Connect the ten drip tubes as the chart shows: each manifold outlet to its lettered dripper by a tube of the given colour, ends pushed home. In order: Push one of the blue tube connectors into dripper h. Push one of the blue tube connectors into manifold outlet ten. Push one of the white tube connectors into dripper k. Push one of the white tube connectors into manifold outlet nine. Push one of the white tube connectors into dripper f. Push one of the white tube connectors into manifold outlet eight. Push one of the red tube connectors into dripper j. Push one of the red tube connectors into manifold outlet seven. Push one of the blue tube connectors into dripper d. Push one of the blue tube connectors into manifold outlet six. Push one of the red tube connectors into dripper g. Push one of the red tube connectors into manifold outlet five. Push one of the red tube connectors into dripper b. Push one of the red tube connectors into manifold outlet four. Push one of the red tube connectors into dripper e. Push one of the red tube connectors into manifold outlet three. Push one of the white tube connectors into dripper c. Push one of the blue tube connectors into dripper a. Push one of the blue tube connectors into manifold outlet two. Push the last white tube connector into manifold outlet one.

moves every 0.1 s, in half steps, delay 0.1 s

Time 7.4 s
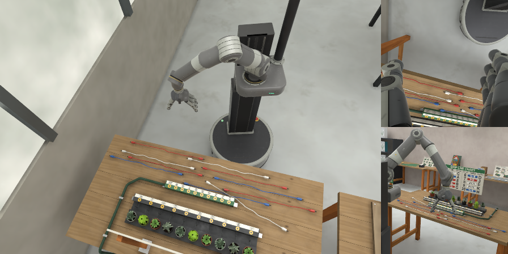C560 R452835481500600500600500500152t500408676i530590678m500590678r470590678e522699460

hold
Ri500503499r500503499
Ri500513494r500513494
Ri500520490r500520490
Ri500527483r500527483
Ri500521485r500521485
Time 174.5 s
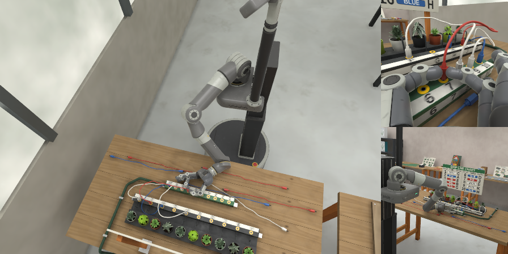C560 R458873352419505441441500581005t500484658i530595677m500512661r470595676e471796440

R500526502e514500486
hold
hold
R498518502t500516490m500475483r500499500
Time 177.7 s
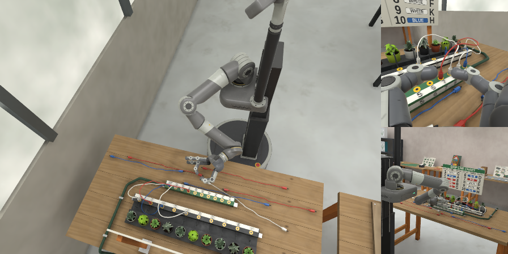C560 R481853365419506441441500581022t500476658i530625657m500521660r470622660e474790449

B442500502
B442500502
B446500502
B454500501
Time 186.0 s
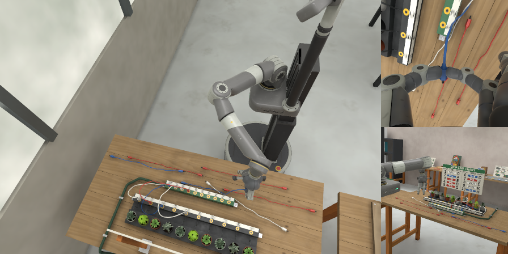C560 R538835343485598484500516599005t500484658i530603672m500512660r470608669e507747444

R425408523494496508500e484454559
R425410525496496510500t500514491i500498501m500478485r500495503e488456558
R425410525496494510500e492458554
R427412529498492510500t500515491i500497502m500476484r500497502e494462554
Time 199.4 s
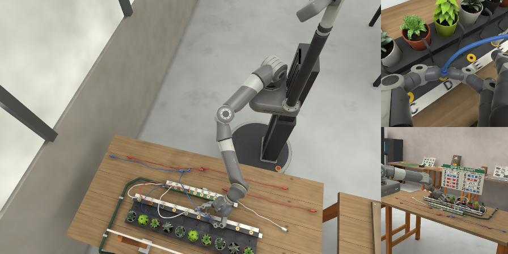C560 R491873308442566453437500578007t500483657i530594677m500513659r470599675e516788429

R500518500
R500518502
R500520502
R500524502
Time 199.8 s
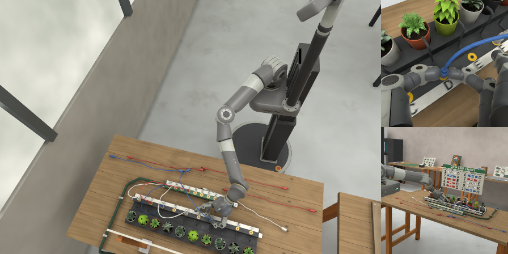C560 R491875308441566453437500578007t500483657i530594677m500513659r470599675e517789429

R500528502
R500522502
R500522502
hold
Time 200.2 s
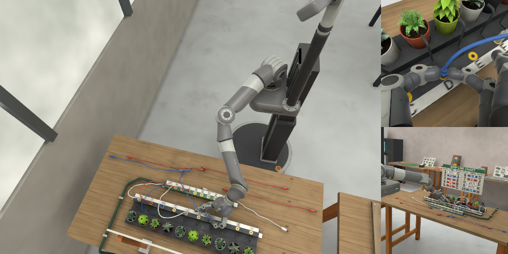C560 R491876308441566453437500578007t500482657i530594677m500513659r470599675e517789429

hold
R500510502t500508496m500487493
R500500502t500501500m500499500
R500498502t500499500m500501500
Rt500497500m500502500
Rt500496500m500503500
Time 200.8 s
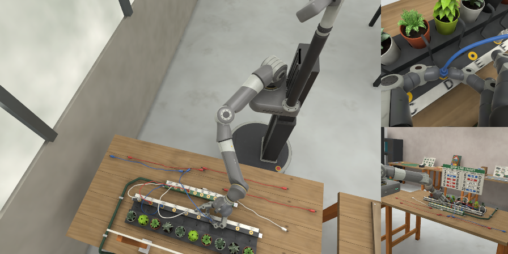C560 R491875308442566453437500578011t500480657i530594677m500515659r470599675e517789429

Rt500495500i500509496m500506500r500507496
Rt500495501i500517491r500515491
Rt500498501i500517490m500504501r500516490
R502498500t500500501i500514490r500514490
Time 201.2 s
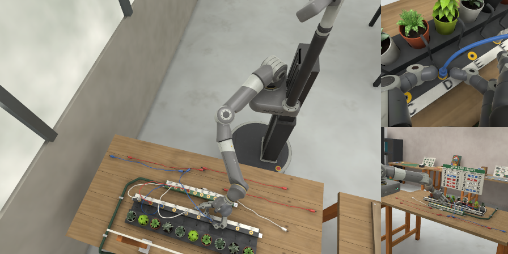C560 R491875308442566453437500578021t500476658i530606671m500520659r470609669e517789429

R502492500t500501500i500513490r500511491e498502502
R502482500i500512491r500509492e494496506
R504464506502500498500e488480508
R506448514504500496500e480466515
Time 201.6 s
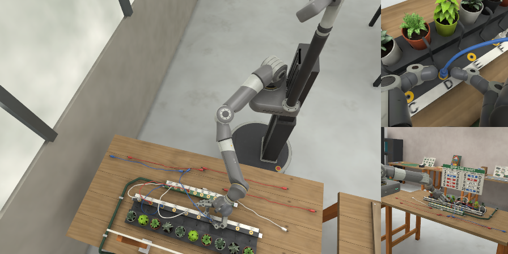C560 R491873308442566453437500578022t500476658i530622659m500521660r470622659e516788430

R501442532506502494500i500501499r500502499e471460529
R494446550508502492500
R478464571510502490500
R467484589512502488500
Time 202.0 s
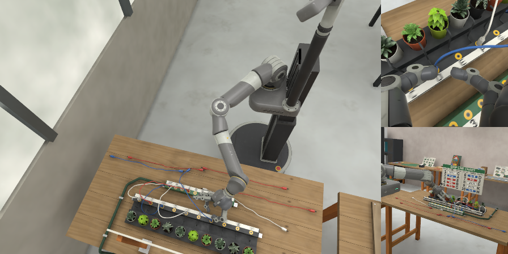C560 R491861316445571457438500578021t500476658i530624658m500521660r470625657e510780436

R456498604512502488500e451478586
R448508610514502486500m500499500e455482592
R444514612515502483500t500501500e463482587
R442514612519502479500
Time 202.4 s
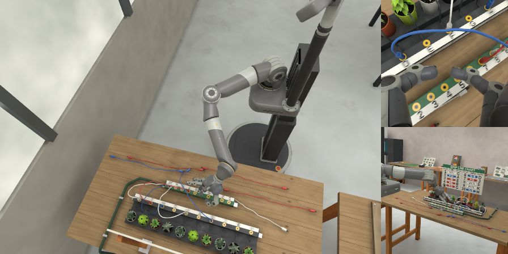C560 R481861339452580464439499579021t500476658i530624657m500521660r470625657e499774454

R442514612525504475500e477482573
R442512612529504471500e482490561
R442512610531504465500m500501500
R442514608533504463500e493498526
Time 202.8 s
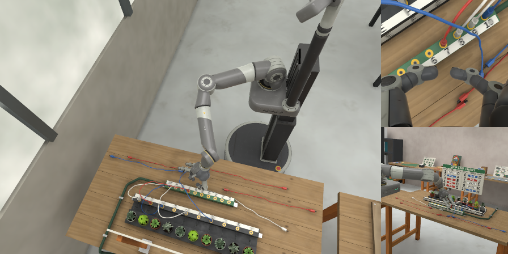C560 R467865367470594483440495580020t500477658i530624657m500520660r470625657e493770473

R447522598533504465500e498512506
R455528584529504469500e502522492
R466532563521504477500
R477534543514502486500
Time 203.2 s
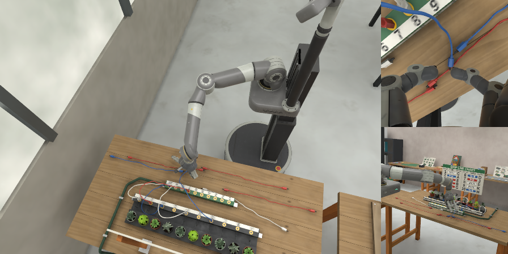C560 R457871386492600503441493580021t500477658i530624657m500521660r470625657e493774474

R491532522510500494500
R496524506
R498514502
R500504502
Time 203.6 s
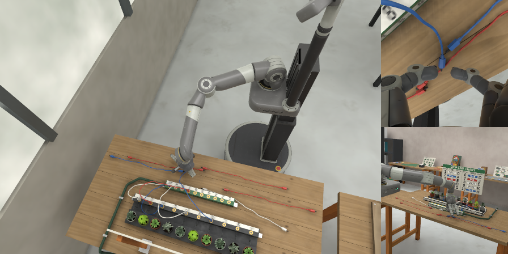C560 R456876388495600507441491580021t500477658i530624657m500521660r470625657e494777472

hold
hold
hold
hold
R500508500
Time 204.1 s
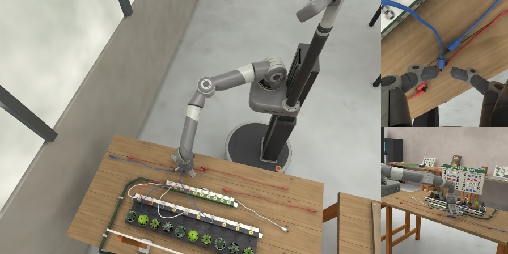C560 R456876389494600507441491580021t500477658i530624657m500521660r470625657e494777471

R500520500
R502532500
R502536500
R500532500
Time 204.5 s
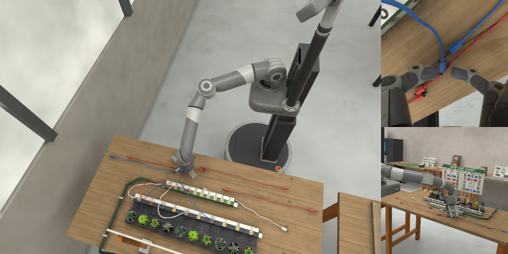C560 R456882388495600507441491580021t500477658i530624657m500521660r470625657e494781470

R500524500
R500516500
R500510500
hold
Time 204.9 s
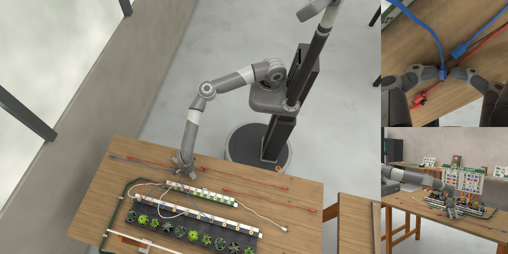C560 R456886388494600507441491580021t500477658i530624657m500521660r470625657e495783469

hold
Rt500504500m500496500
R500500502t500505500m500495500
Rm500495500
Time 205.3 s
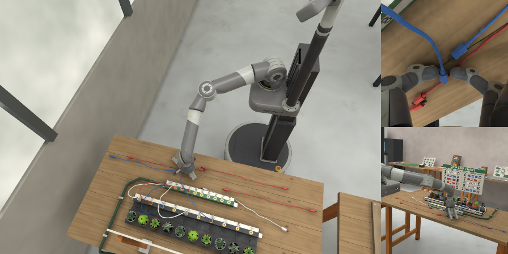C560 R456886388494600507441491580016t500479658i530624657m500518660r470625657e495783469

R500500500t500504500m500495500
Rt500499500m500499500
R500500500t500504497i500497503m500490495r500498502
Rt500510493i500493506m500481488r500495505
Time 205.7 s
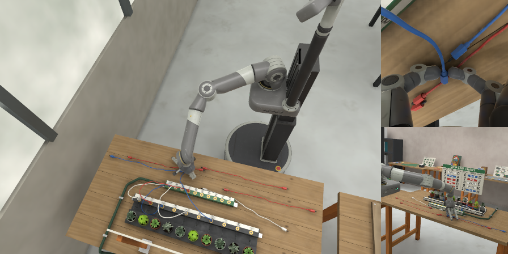C560 R456887388494600507441491580011t500481658i530624658m500515660r470624657e495783469

Rt500515490i500493506m500476483r500492507
Rt500514492i500492506m500477485r500492507
Rt500515493i500492506m500476486r500492506
Ri500492506r500492506
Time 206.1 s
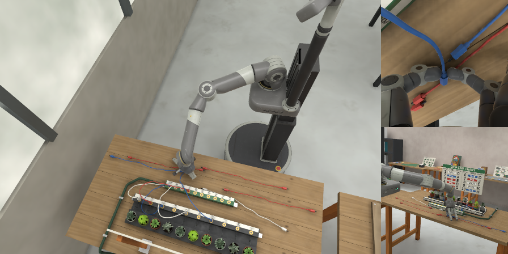C560 R456887388494600507441491580007t500483655i530616665m500513658r470616664e495783469

Ri500492505r500493505
Ri500492505m500476484r500493504
Rm500475484r500497502
Ri500493504r500497502
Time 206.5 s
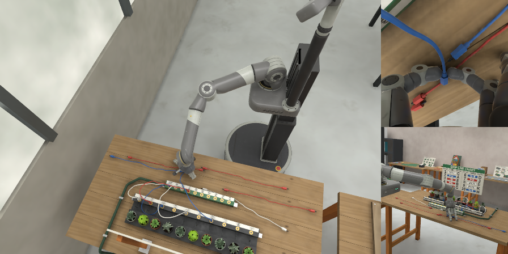C560 R456887388494600507441491580007t500484656i530606671m500514659r470607671e495783469

Rt500513493r500495503
Rr500497502
hold
R500496500498500500500e498504506
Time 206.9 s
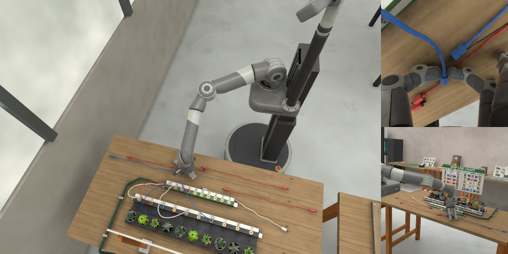C560 R456887388494600507441491580007t500484656i530601674m500514659r470604673e495783469

R502488500498500502500i500497501r500501499e499498516
R502474500496502512500
R504456496491502522500i500497501
R508434492487502530500i500497501r500497501
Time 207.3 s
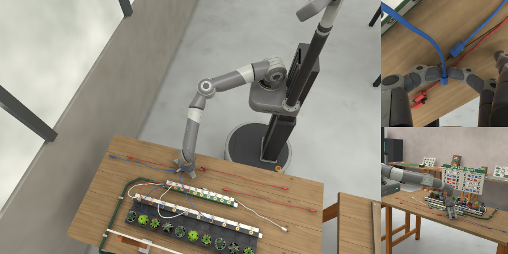C560 R456881388485599503443489581007t500484656i530598675m500514659r470605672e493778474

R510416488483502539500e491424540
R513404480480502545500i500498501r500496502e495424536
R517400473480504547500r500495502e503426518
R521406465478502547500e506436500
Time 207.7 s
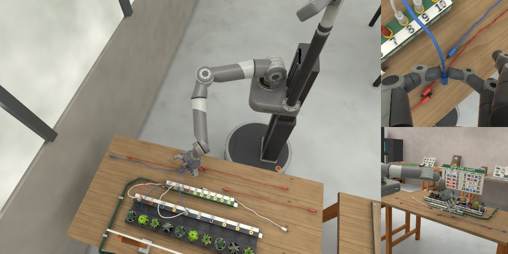C560 R458860383454588490449483584007t500484656i530595676m500514659r470600674e492761481

R527422459476500547500m500475483r500495502e506462492
R530438451472498545500e503488482
R536462445469494543500
R532486439465492541500
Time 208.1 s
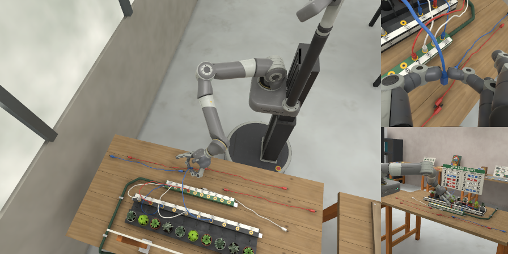C560 R463846374431568475453484587007t500484656i530595676m500514659r470596676e493756480

R526508435463488539500
R518532437463486539500
R510548440463486539500
R504558444465486535500
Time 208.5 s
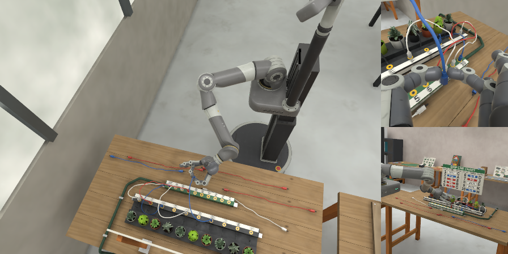C560 R468850358418532452448495585007t500484656i530595676m500514659r470595676e494775469

R500560452471488531500
R499560466479490525500
R499558478487492516500
R498550490492496508500
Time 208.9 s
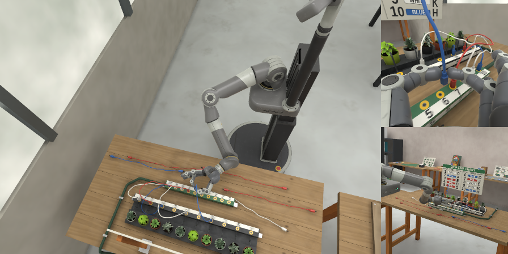C560 R469860350419510443442500582007t500484656i530595676m500514659r470595676e498790462

R498542498
R500530502500500502500
R500518502
hold
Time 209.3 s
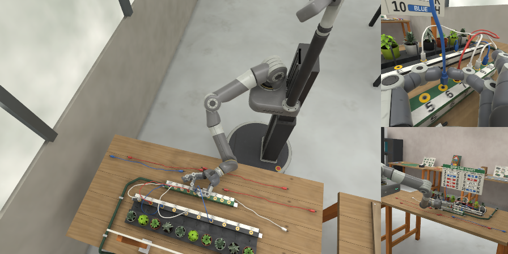C560 R469868349419506441441500581007t500484656i530595676m500514659r470595676e501798460

hold
hold
hold
R498506498
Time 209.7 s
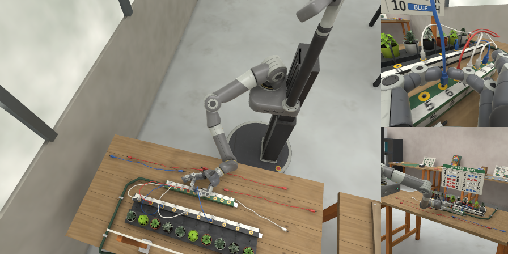C560 R469868349419506442441500581007t500484656i530595676m500514659r470595676e501798459

R496512496t500513494m500475482
R496512496
R498512500
R500514502
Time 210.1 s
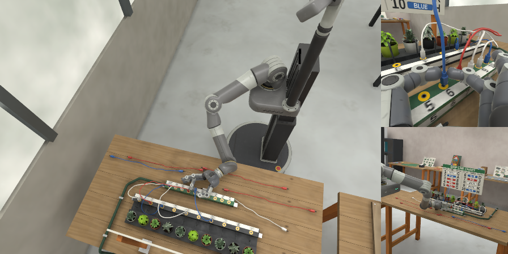C560 R468870348419505442441500581007t500483656i530595676m500514659r470595676e502799458

R500520502
hold
Rt500514493m500476485
hold
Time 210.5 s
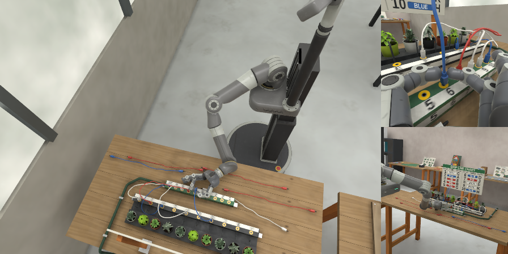C560 R468870348419505441441500581007t500484656i530595676m500514659r470595676e502800458

R498518500
hold
hold
hold
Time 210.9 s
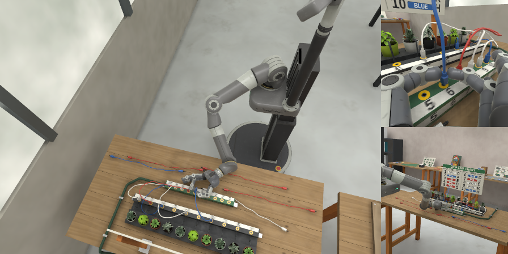C560 R468870348419505442441500581007t500484655i530595676m500514659r470595676e502800458

R498512500
R498504500
hold
hold
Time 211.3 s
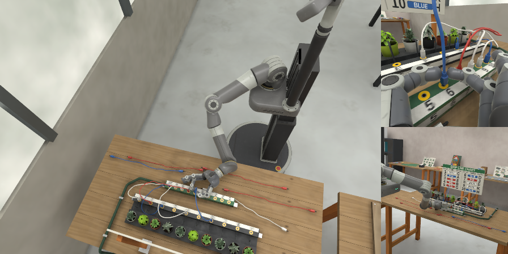C560 R468870348419506442441500581007t500484656i530595676m500514659r470595676e502799458

R502506498
R502506498
R504504500
R504502504
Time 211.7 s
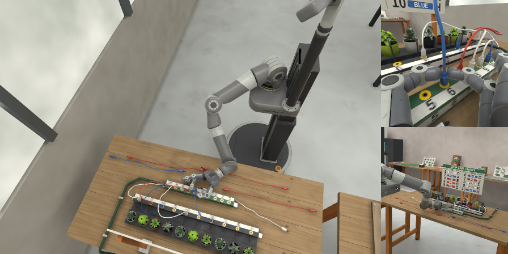C560 R468870348419506442441500581007t500484656i530595676m500514659r470595676e502800458

R502502506
R500502506
R496502506
R494500506
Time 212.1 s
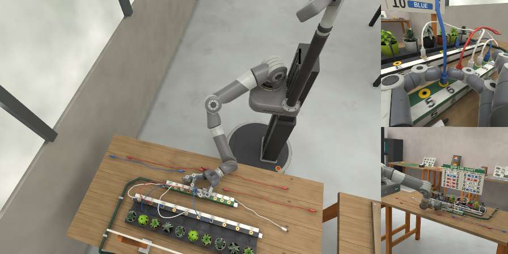C560 R469870349419506442441500581007t500484656i530595676m500514659r470595676e502800459

R492500504
R492502500
R492502498
R492502498
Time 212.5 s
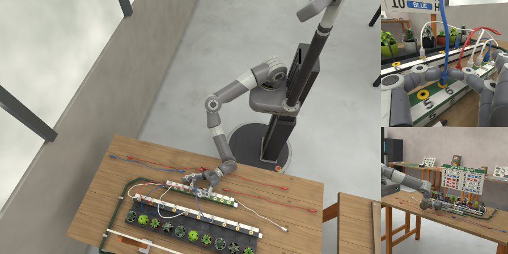C560 R468870349419506441441500581007t500484655i530595676m500514659r470595676e502800459

R494502496
R496502496
R500502496
R502502496
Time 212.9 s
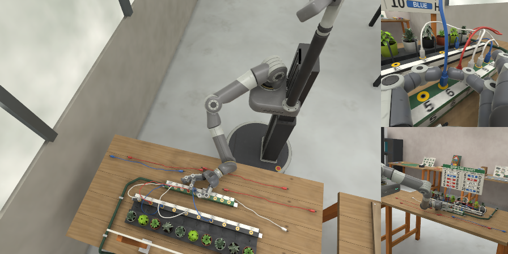C560 R467870348419506442441500581007t500484655i530595676m500514659r470595676e502800458

R504500496
R506500498
R506502502
R504502504
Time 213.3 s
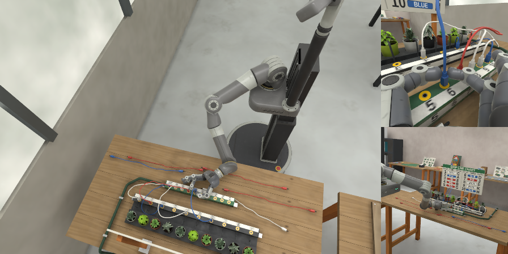C560 R468870348419506442442500581007t500484655i530595676m500514659r470595676e502800458

hold
R498502502
R496504502
R496506502
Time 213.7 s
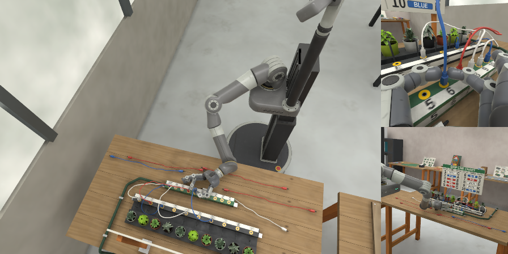C560 R468870348419506442441500581007t500484656i530595676m500514659r470595676e502800458

hold
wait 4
R498504500
R498502500m500475483
R500500498
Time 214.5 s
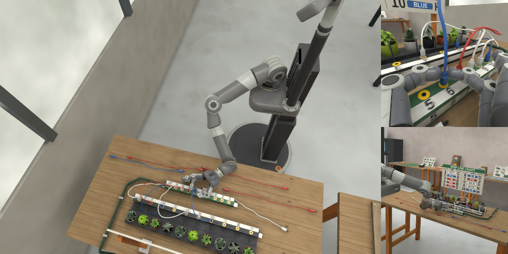C560 R468870348419506442441500581007t500484655i530595676m500514659r470595676e502800459

hold
R502502496
R504502498
R508502500
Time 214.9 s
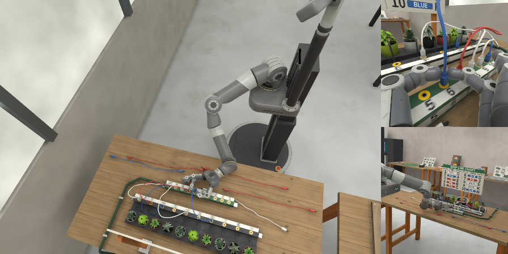C560 R468870348419506442442500581007t500484655i530595676m500514659r470595676e502800458

R508500504
R506500506
R502500508
R496500508
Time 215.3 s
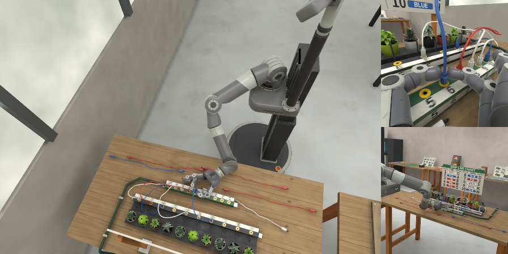C560 R469870349419506442442500581007t500484656i530595676m500514659r470595676e502800459

R492500508
R490500504
R490502502
R490502498
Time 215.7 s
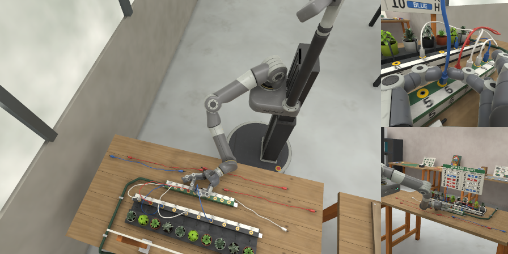C560 R468870349419506441441500581007t500484655i530595676m500514659r470595676e502800460

R490502496
R492502494
R496502492
R500502492e504496488
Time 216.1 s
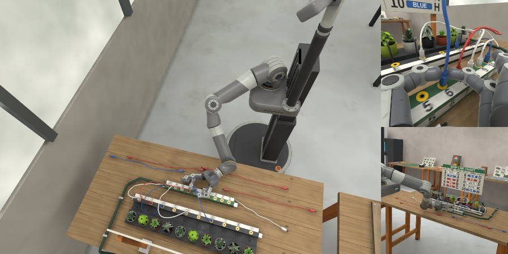C560 R467870348419506442441500581006t500484655i530595676m500514659r470595676e502800458

R504502492
R508500496t500512494
R510500500
R508498504t500511495m500483490
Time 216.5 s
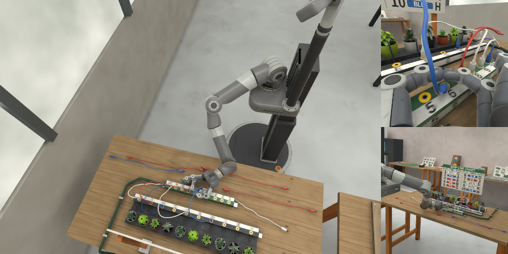C560 R468871347419506442441500581000t500488653i530595676m500505654r470595676e502800457

R508500506t500498505i500530481m500503506r500529481
R502500506t500500504m500501505
Rt500502503m500499503r500523484
Rt500502500m500499500
